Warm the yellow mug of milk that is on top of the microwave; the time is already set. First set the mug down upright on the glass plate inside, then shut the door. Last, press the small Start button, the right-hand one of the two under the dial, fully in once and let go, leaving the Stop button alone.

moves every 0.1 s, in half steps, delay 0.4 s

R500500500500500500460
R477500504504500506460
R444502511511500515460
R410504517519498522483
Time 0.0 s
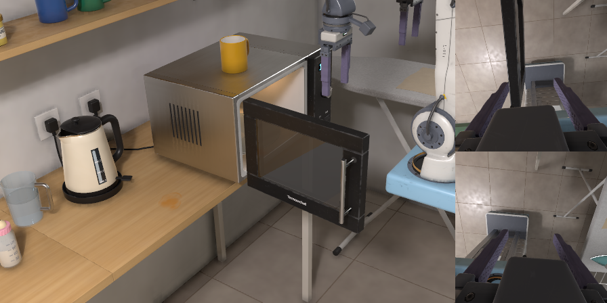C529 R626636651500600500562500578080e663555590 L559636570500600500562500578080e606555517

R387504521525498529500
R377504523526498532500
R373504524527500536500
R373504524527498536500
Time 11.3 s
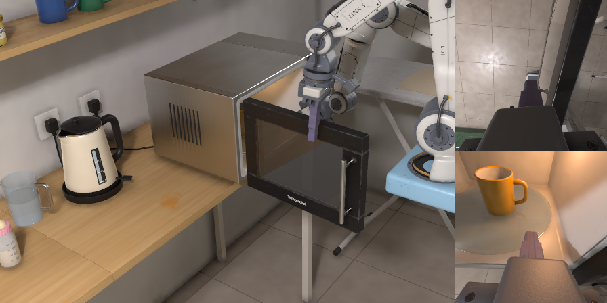C529 R539704666435550558567500575000e598601621 L545661553492600504551500586000e601555519

R627532555495494496500 L569500604502548501500
R617530569495492496500 L562500612504546501500
R605528577494490498500 L555498620504544501500
R568520580496492499500 L546500625506538502500
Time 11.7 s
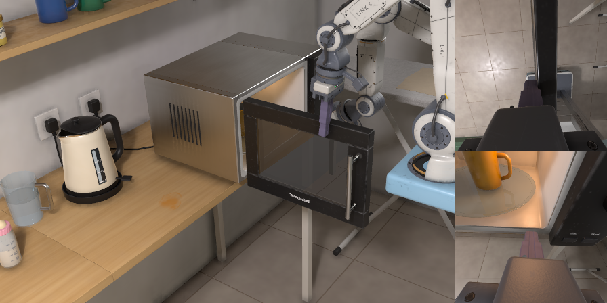C529 R561710666438554557567499574000e603602630 L554662563493600506566500575000e603555520

R528514577498494499500 L537500628506534502500
R493508562 L527500630507528503500
R478502547 L516500631507524503500
R481498527 L505498633509518504500
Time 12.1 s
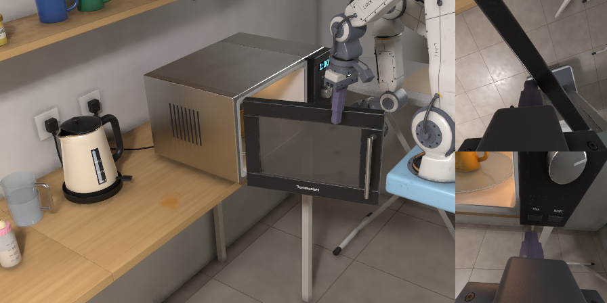C529 R579714677437557553564499577000e618605648 L563662580493599509583501556000e600556526

R488498515 L494500633510514502500
L481500632512510502500
L473500631512508502500
L462500627513504505500
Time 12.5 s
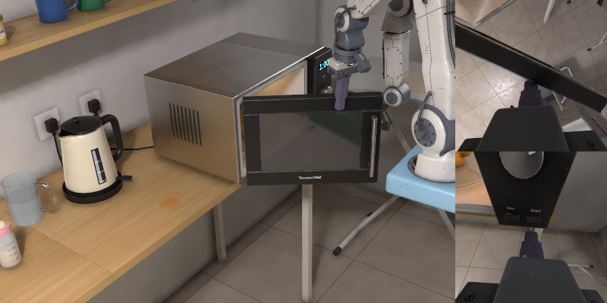C529 R579716686436557551563500578000e621606651 L567662601493599512591501542000e597559539

L453498623515500506500
L443500615515498506500
L438500605515496506500
L440500588513496505500
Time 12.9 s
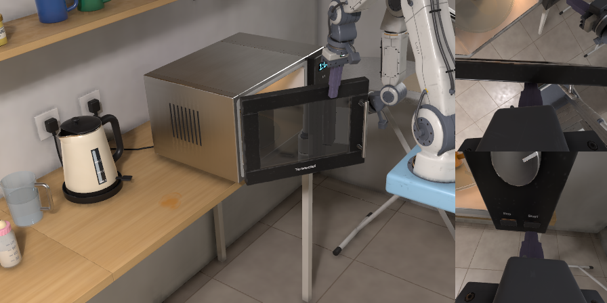C529 R578715687436557551563500578000e621606651 L565662622493598518593500537000e593565552

L446500573513494505500
L455498556
L463498541509496504500
L471498530
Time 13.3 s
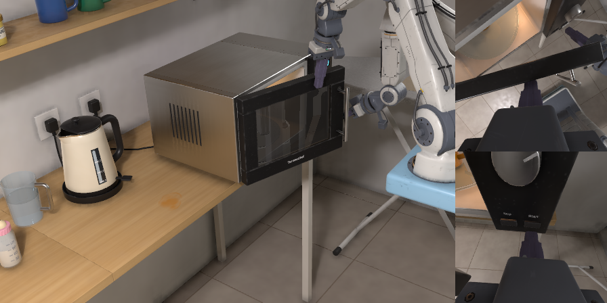C529 R578715687436557551563500578000e621606651 L556662640490596525593500538000e588572562

L476500523505498504500
L483500515
hold
hold
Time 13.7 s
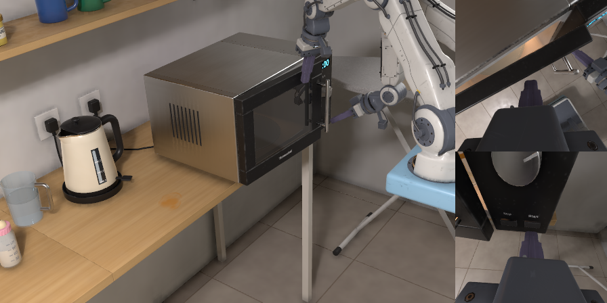C529 R578716687436557551563500578000e621606651 L549662649487595530592500540000e584577567

hold
hold
hold
hold
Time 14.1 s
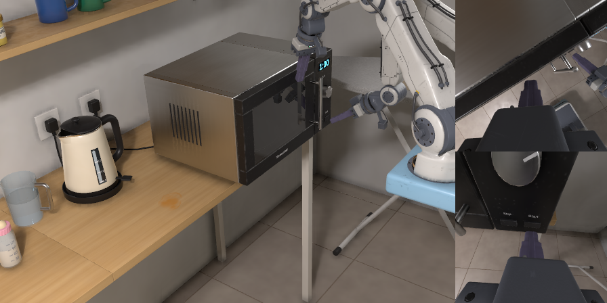C529 R578715687436557551563500578000e621606651 L546662651486594531591500541000e584578568

R502500501
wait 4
R497502503
R493502506
R491502507
R488502508
R488500508
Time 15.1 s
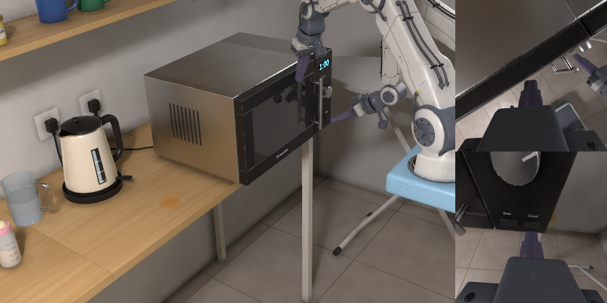C529 R578716688436557551563500578000e621606651 L546662651486594531591500541000e584578568

R488500508
R491500507
R491500507
R491500507
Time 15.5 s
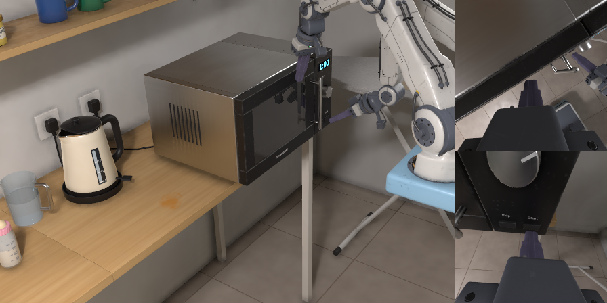C529 R577716689436557551563500578000e621606651 L546662651486594531591500541000e584578568

R491500507
R491500507
R491500507
R500500500
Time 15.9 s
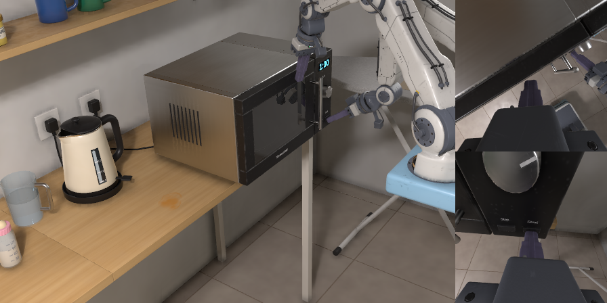C529 R575716690436557551563500578000e620606650 L546662651486594531591500541000e584578568

hold
hold
hold
hold
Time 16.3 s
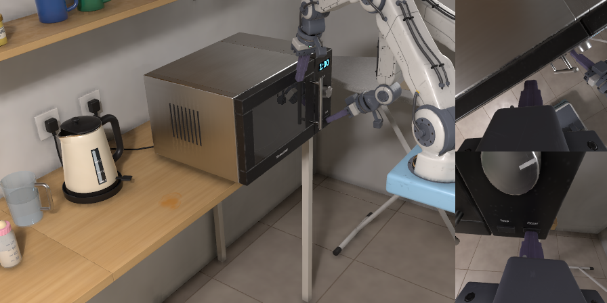C529 R575716690437558551563500578000e620606650 L546662651486594531591500541000e584578568

hold
R527494480 L522492481500508500500
R554488459500500500540 L544482463500514500540
R585476441500500500540 L564464445500522500540
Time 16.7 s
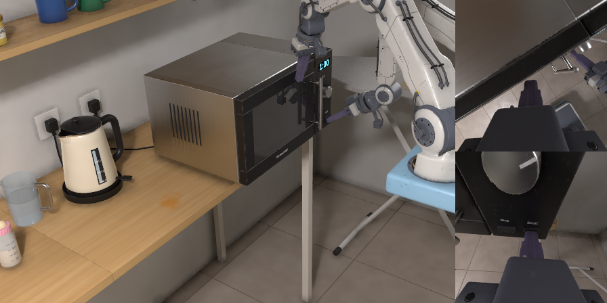C529 R575716690436557551563500578000e620606650 L546662651486594531591500541000e584578568

R598468435500500500540 L569448437500524500540
R593464442500500500540 L568436436500526500540
R579464451499500502531 L565428437500526500534
R551474468 L553432445498522499500
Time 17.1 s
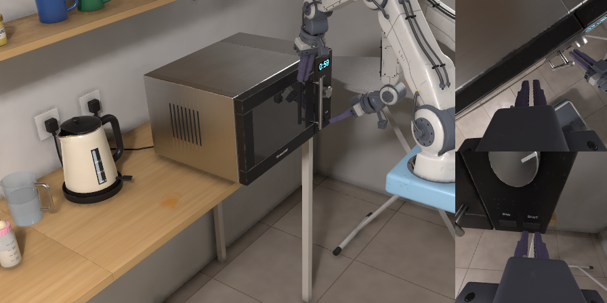C529 R581714685436557551563500578039e623604651 L551660647487594532594500535037e586573563

R526486482 L541442456498518499500
L526462471
hold
hold
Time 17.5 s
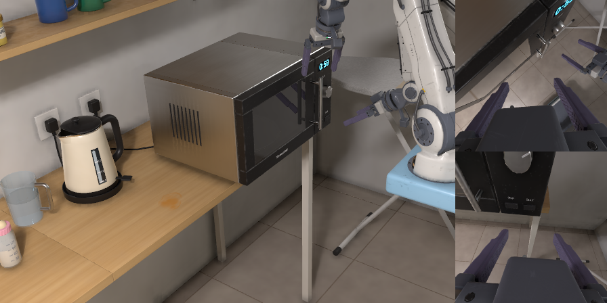C529 R595709677436557551563500578080e631600653 L561649637492594534598501522080e593565551

hold
hold
hold
hold
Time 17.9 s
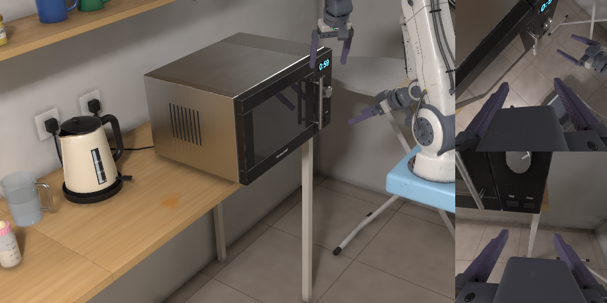C529 R596709676436557551563500578080e632599653 L565644633494594533598501518080e595562547

hold
hold
hold
hold
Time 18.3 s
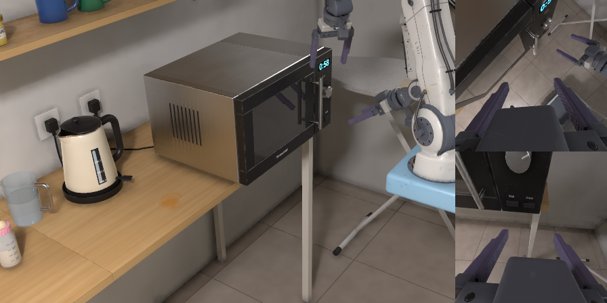C529 R596709676436557551563500578080e632599653 L565644633494594533598500518080e595562547

hold
hold
hold
hold
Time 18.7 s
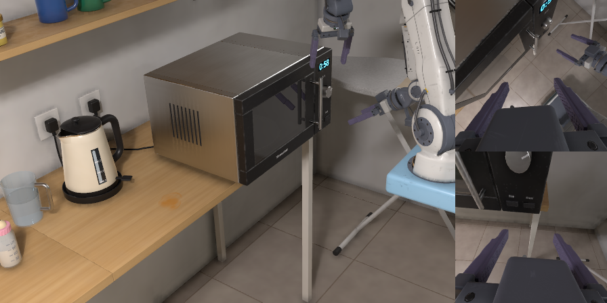C529 R596709676436557551563500578080e632599653 L565644633494594533598500518080e595562547

hold
hold
hold
hold
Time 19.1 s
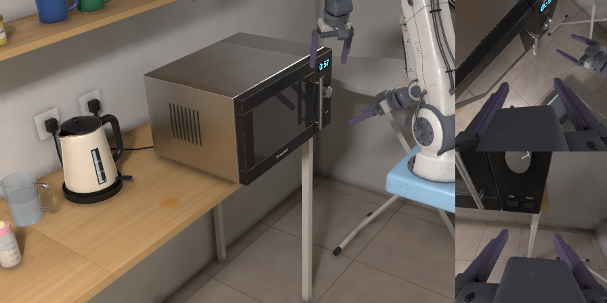C529 R596709676436557551563500578080e632599653 L565644633494594533598500518080e595562547

hold
hold
hold
hold
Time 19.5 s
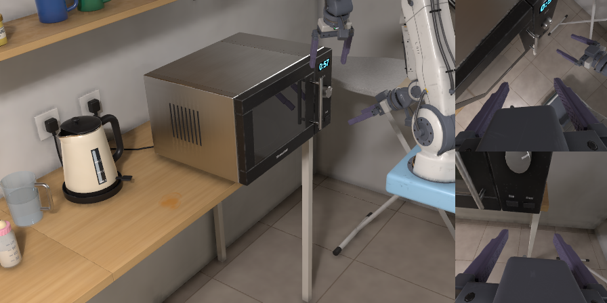C529 R596709676436557551563500578080e632599653 L565644633494594533598500518080e595562547

done
